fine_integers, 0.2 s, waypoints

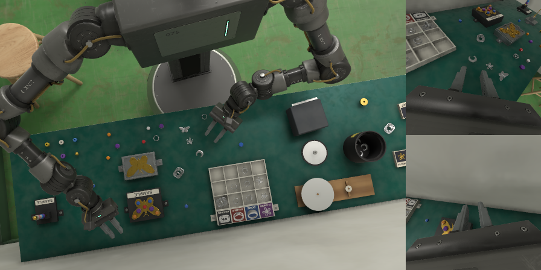R 597 -421 145, 78 21 -59, 26 -97 0, 22. L 355 -10 60, 47 -64 -60, -81 -59 0, 33. Base. Camera 476 -79 1354, -10 3 -99, 26 97 0
59669,-42070,14519,-26790,-3501,-13604,2222,35538,-992,5973,22288,-11329,11145,3281,0,0,0

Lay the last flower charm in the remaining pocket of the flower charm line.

59676,-42075,14508,-26789,-3500,-13602,2222,35371,-3958,5362,22299,-11313,11138,4353,-31,-1,13
